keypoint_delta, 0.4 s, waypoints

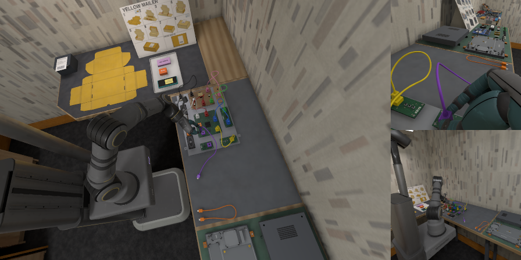R -77 790 343, 63 76 12, 20 -1 -98, 3, tips 13 28 104, 14 49 105, 5 38 53. Base. Camera 903, -11 91 39, 99 12 0

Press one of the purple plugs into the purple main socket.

R489564515528471502527471510t502511496i501489496m500500500 B500500500
